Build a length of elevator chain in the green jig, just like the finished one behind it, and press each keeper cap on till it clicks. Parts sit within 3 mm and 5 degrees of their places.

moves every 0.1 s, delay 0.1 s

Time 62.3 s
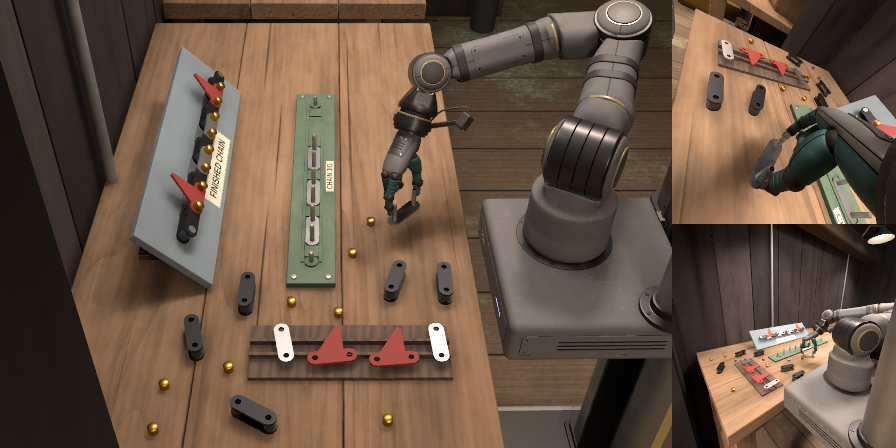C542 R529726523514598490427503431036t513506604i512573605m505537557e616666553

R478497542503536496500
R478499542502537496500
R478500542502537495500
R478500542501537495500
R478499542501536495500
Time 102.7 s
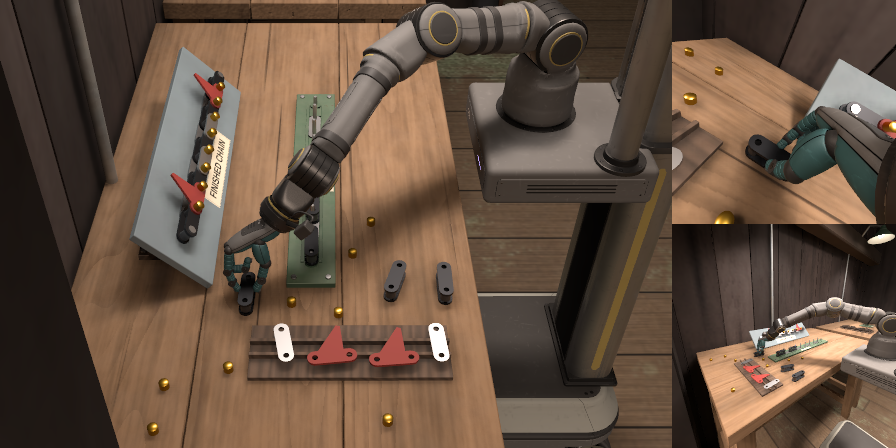C542 R465738482499594466400500503009t513523604i513554605m506537558e539669558

Rm500500497
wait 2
R500493502t501513496m500500498
R500488505
R499481518
R499477532m500501499
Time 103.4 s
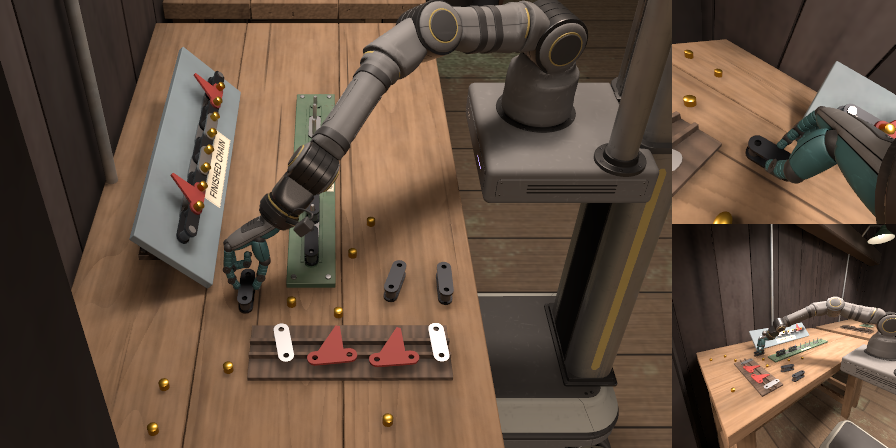C542 R465736482499594466400500503009t513523604i513554605m506537554e539668558

R499475548e500463539
R501474558e503460546
R504475563500499500500e508460549
R506476564e513461547
R510479563e518463544
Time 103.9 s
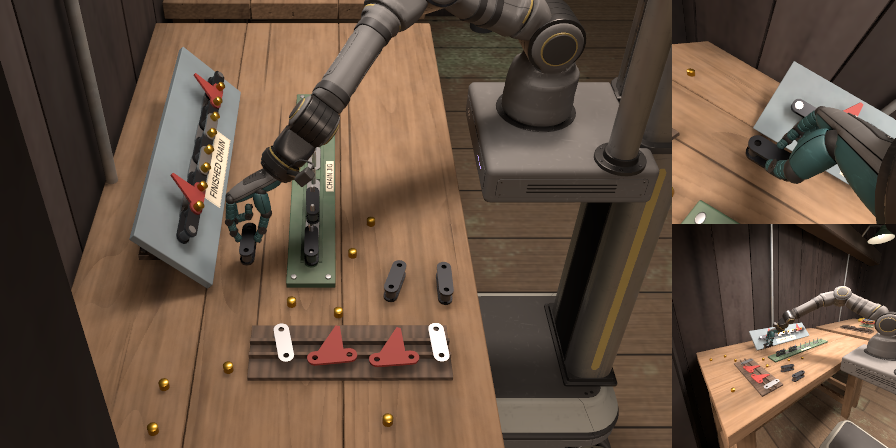C542 R466725504499594465400500502010t513523604i513554605m506538553e541651576

R513482562e522466541
R517487561
R520491560500499499500
R524495559
R527498557
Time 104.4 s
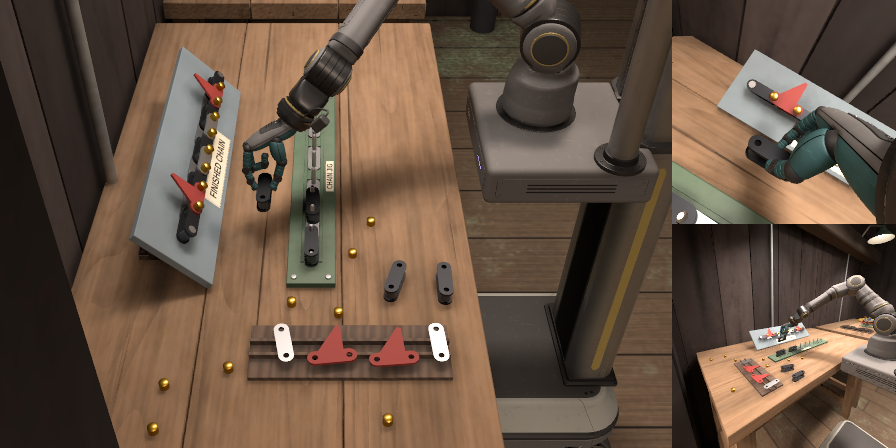C542 R473720529499594465400500502010t513523604i513554605m506538553e551637591

R531502556500499500500
R533505553
R531507546501499499500
R528508538e528481484
R524506532e524484478
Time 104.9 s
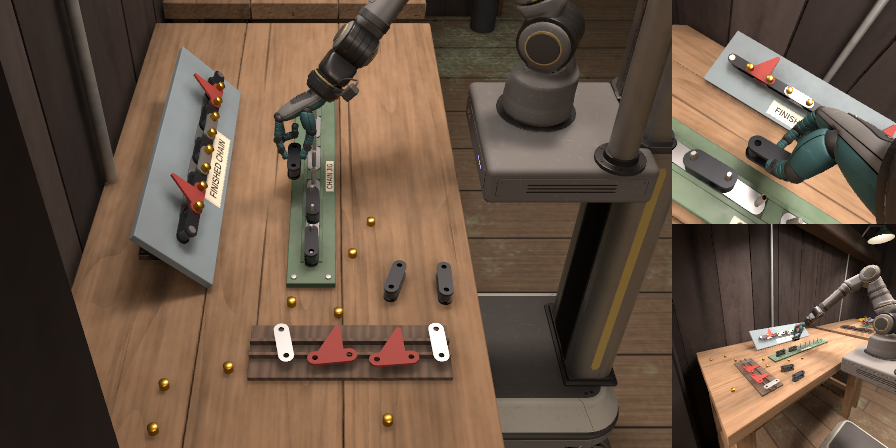C542 R484721548499594466400500501010t513523604i513554605m506538553e563629594

R520504524500499500500e520487478
R516501519e515492489
R510501512
hold
hold
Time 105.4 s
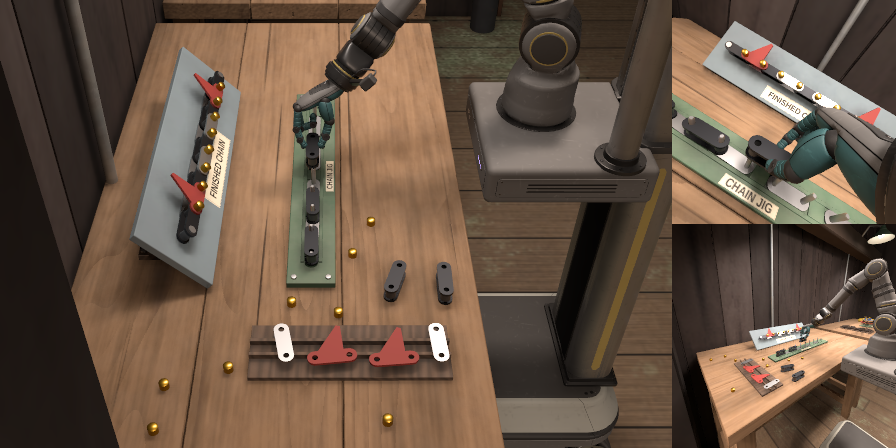C542 R491723556500594466400500500010t513523604i513554605m506538553e570624588

hold
hold
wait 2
R499501500
hold
hold
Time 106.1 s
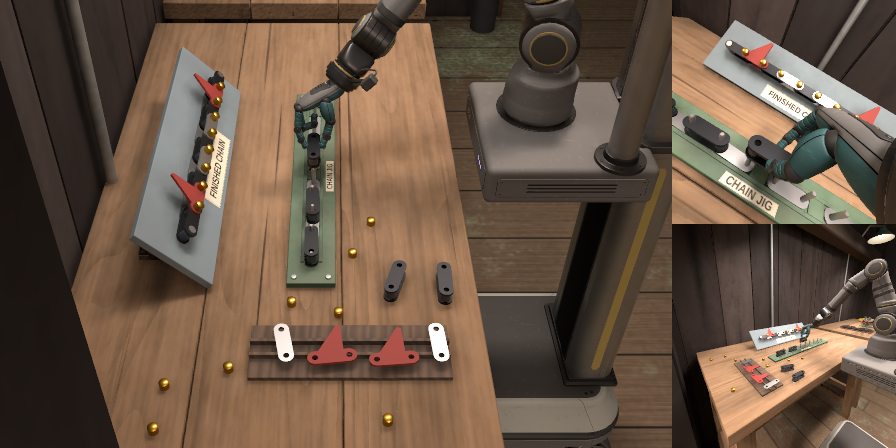C542 R491723556500594466400500500010t513523604i513554605m506538553e570624588

hold
hold
R500502501499501500500
R500503501498501500500
R500504501
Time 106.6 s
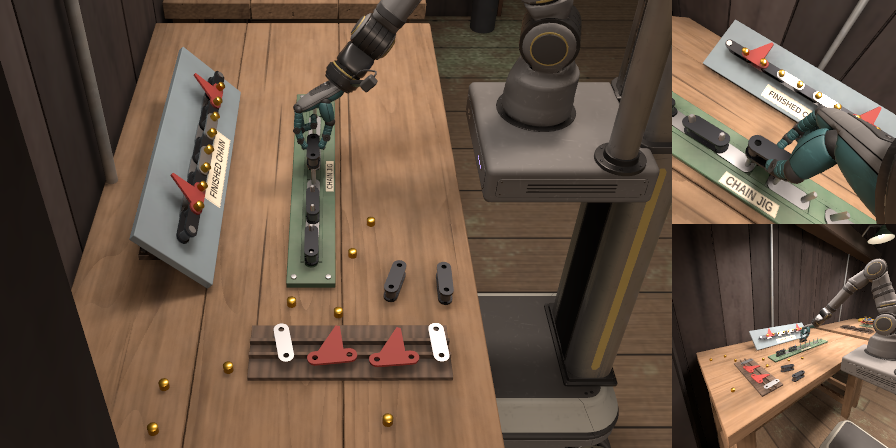C542 R491723556500594466400500500010t513523604i513554605m506538553e570624588

R500504500
R500505501
R500506500500500501500
hold
hold
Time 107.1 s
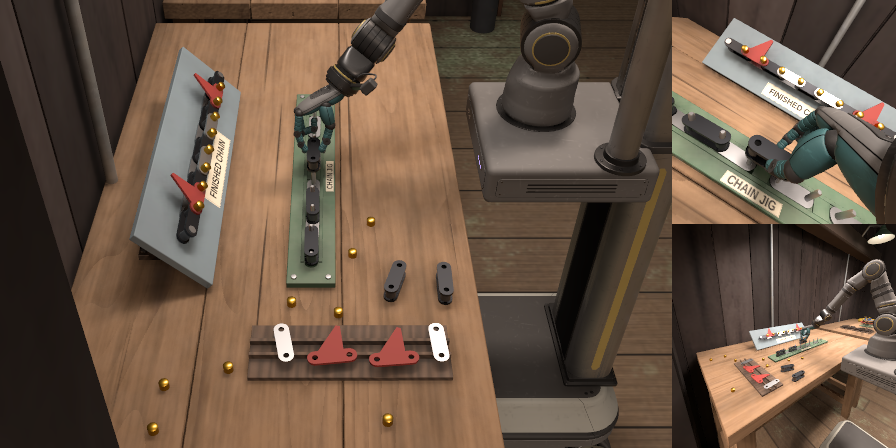C542 R491725556500593464400500500010t513523604i513554605m506538553e569625587

hold
hold
hold
R500506501
R500512501
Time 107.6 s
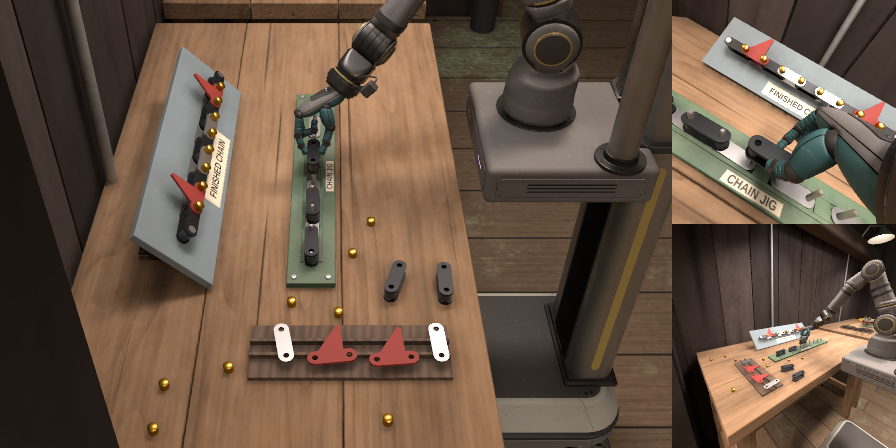C542 R491726556499593464400499500010t513523604i513554605m506538553e568625586

R500518500
R500518500
R500514501
R500510501
R500506501
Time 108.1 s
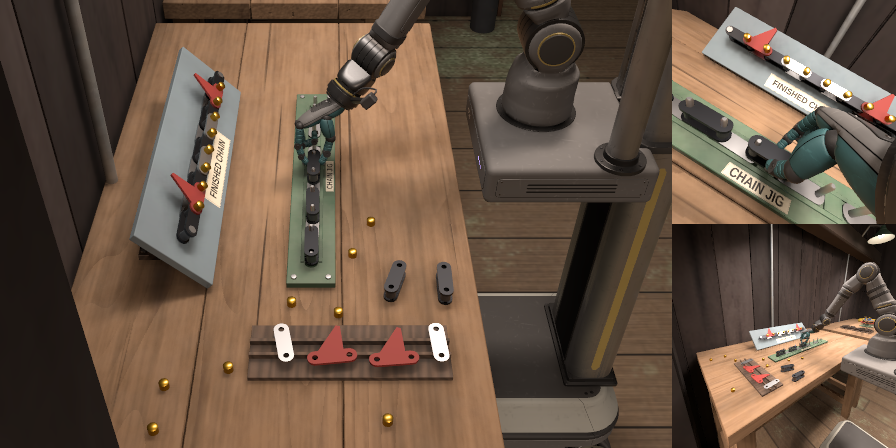C542 R491733556499593464400499500010t513523604i513554605m506538553e564627583

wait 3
Rt501510497i502490497
Rt500503499i500497499
Rt500499500i500501500
Rt500499500i500501500
Rt500498500i500502500
Rt500498500i500502500
Rt500495500i500506500m500500501
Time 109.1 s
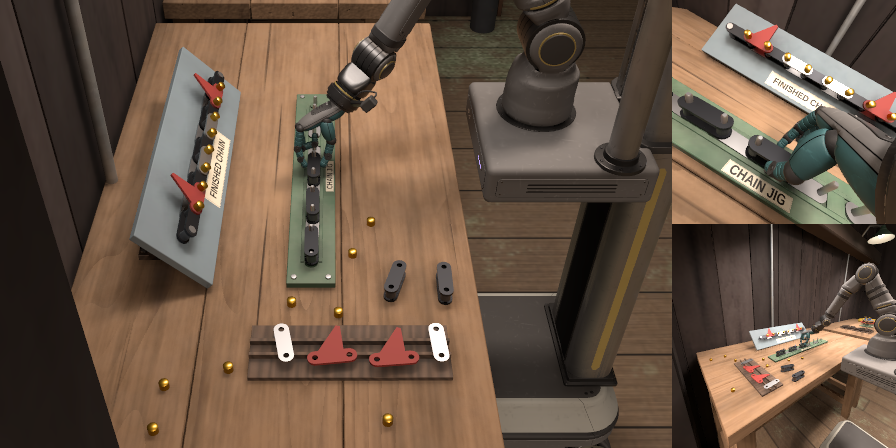C542 R491734556499593465400499500013t513521604i513556605m506538553e563628583

Rm500499505
Ri500504500m500500505
Rm500500505
R500498500m499500505
R500490499
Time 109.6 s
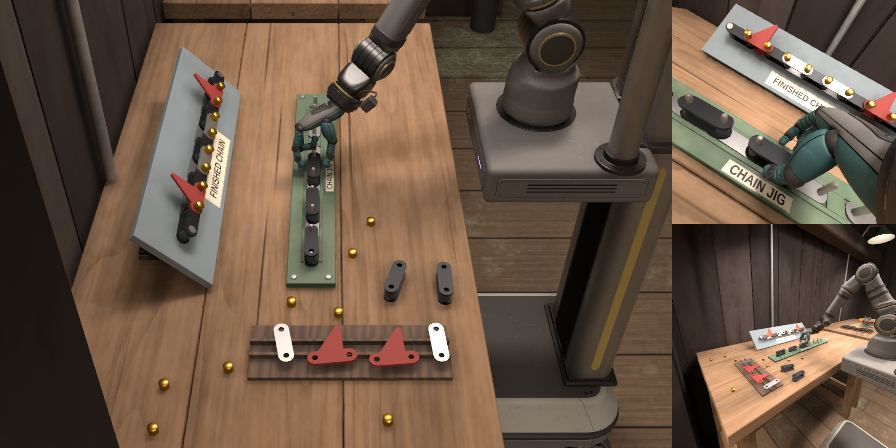C542 R491734556499593465400499500020t512517604i513562605m506537559e563628583

R500481495501501500500
R501477482503503500500m500500501
R502479468505505499500t500498500i500501500
R505486457506506499500
R507492453506505499500
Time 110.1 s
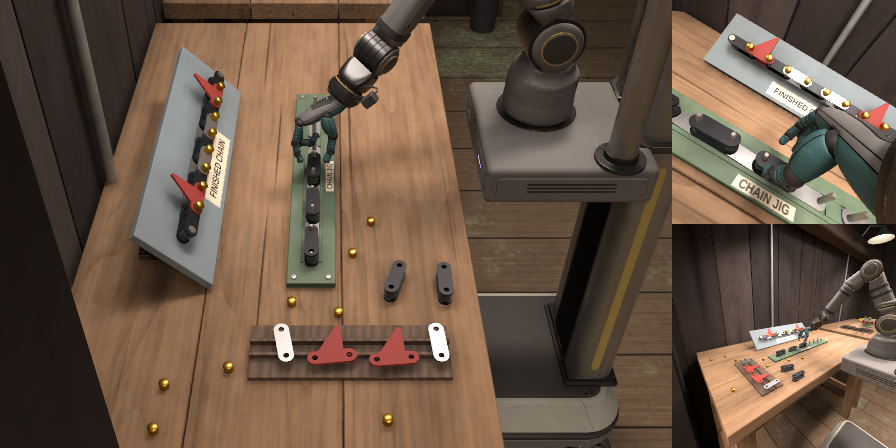C542 R491727550498595468400499504021t512516604i513563605m505537562e568625581

R509496452506505499500
R511498450506505500500
R514498446507506500500
R519498441507506500500
R524497438508507500500
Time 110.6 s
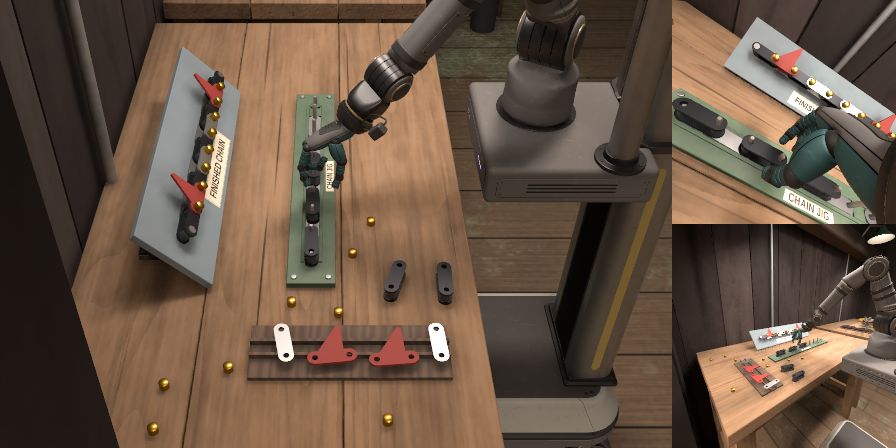C542 R496726528497597478401500513023t512515604i513564605m505537562e579628555

R529497437508507499500
R533498438508507499500
R538499440508507499500
R542500443508507499500
R544504447509507498500
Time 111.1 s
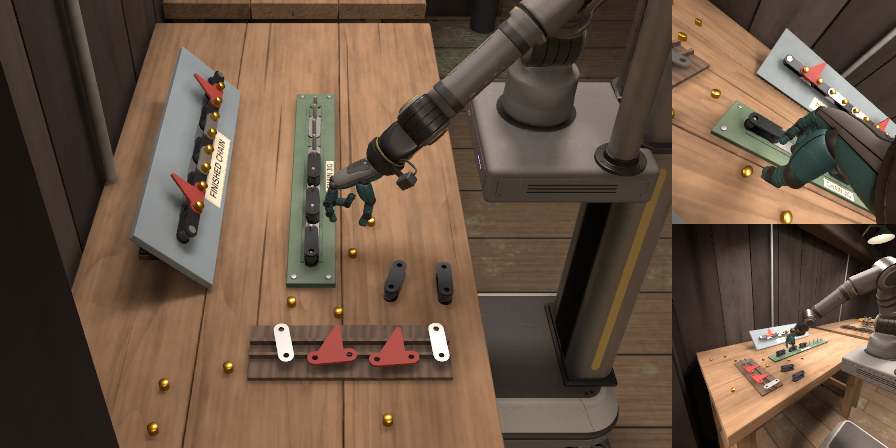C542 R509726503497599489403500523023t512515604i513564605m505537562e595638538

R544509452508507498500
R538513462507507497500
R530515473506506498500
R518511484504504498500
R509507493
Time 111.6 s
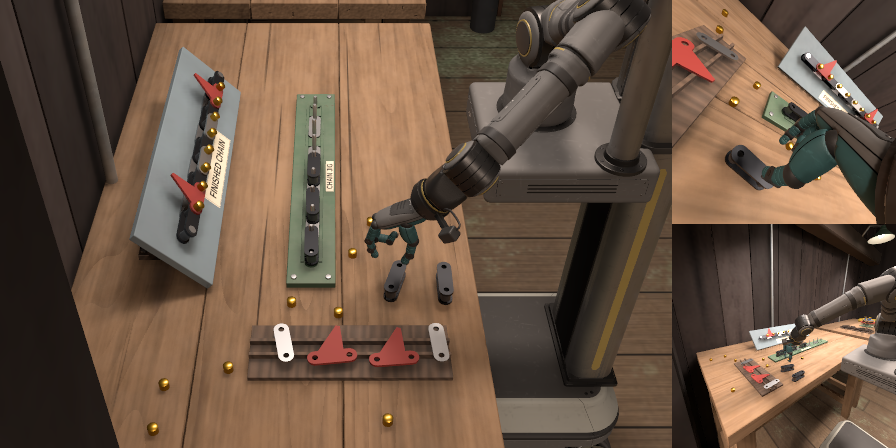C542 R524730489499600499405499532023t512515604i513564605m505537562e602647530

R503502498
hold
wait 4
R498499502
hold
hold
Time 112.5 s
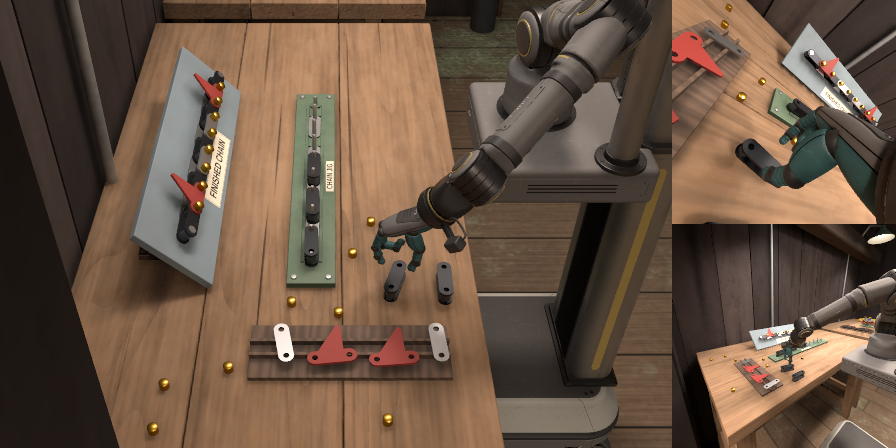C542 R525731488500600500405500532023t512515604i513564605m505537562e602648530

hold
R500501501
R500508501
R500515501
R500519501
R500517500t500501500i500499500
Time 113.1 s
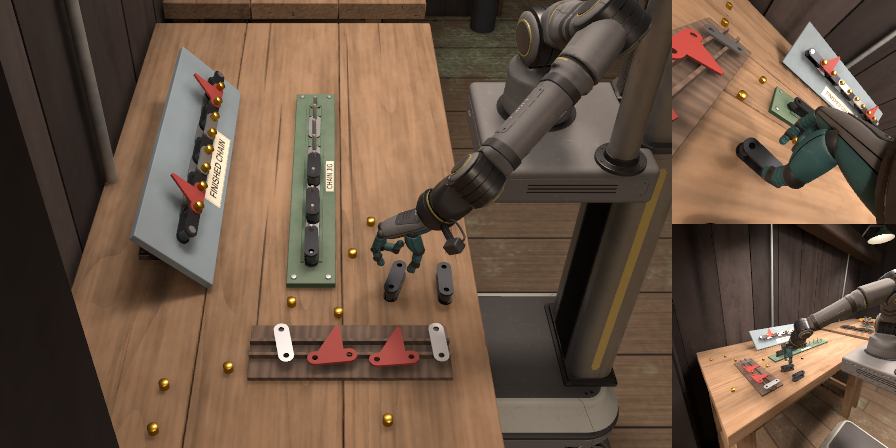C542 R525733488500600500405500532023t512515604i513564605m505537562e602649529

R500512501t501505500i501495499
R499507501500500500500t500502500i500499500
Rt500504500i500496500
Rt500499500i500501500
Ri500501500
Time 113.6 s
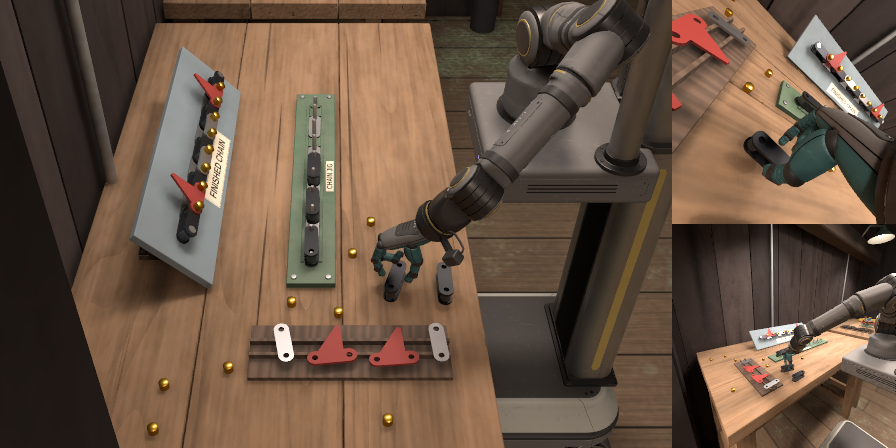C542 R525738488500600500405500532017t513518604i513560605m505537562e602652528

Rt500501500i500498500
Rt500504500i499496500
Ri500496500
Rt500504500i500495500
Rt500504500i500495500
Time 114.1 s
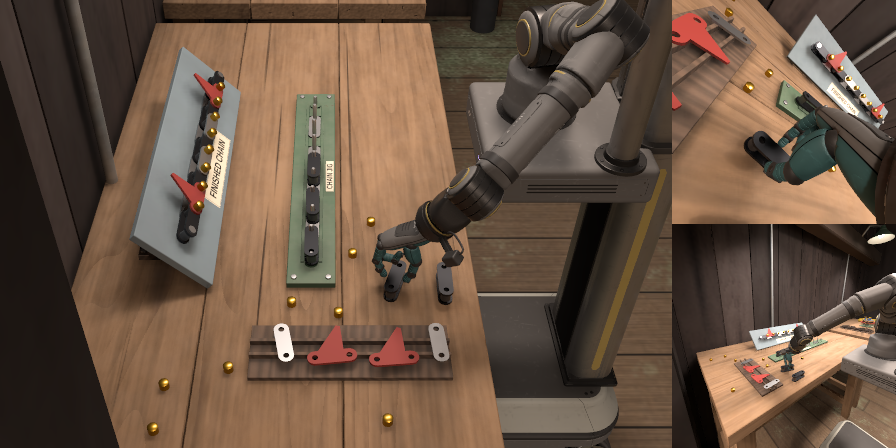C542 R525738488500600500405500532014t513521604i513558605m505537562e602652528

Ri500495500
Rt500499500i500499500
Rt501505499i501495498
Rt501510498i502490497m500500497
Rt501514496i502487496
hold
Rm500500497
Ri501487496
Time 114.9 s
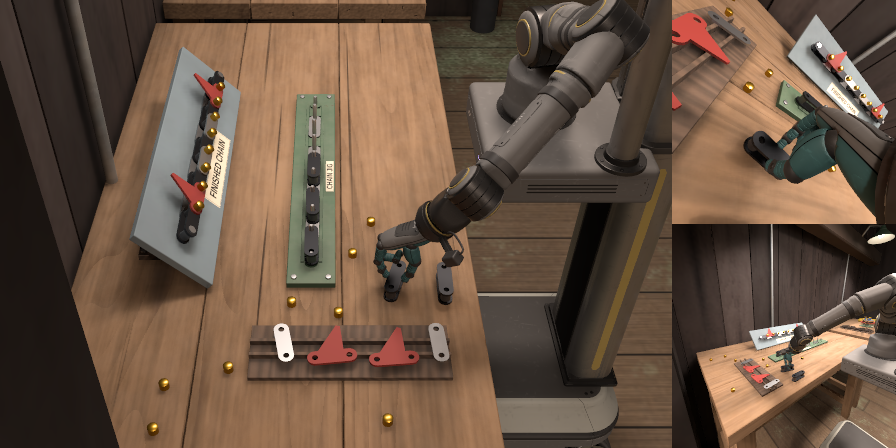C542 R525738488500600500405500532009t513523604i514554605m505537559e602652528

Rm500500497
hold
Rm500500498
hold
R499491501m500500498
R498477502500499500500
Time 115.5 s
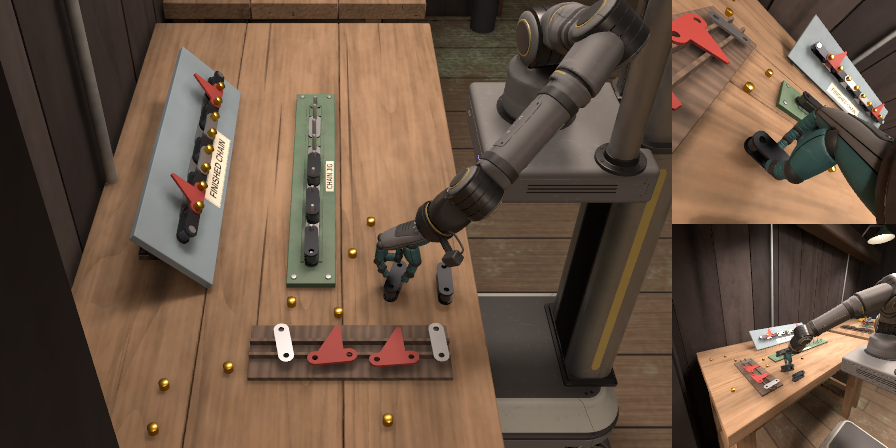C542 R525738488500600500405500532009t513523604i513554605m505537555e602651528

R493464510500498500500
R484457521500497500500m500501499
R474460535500495500500
R466468547500495500500
R462478556501494500500
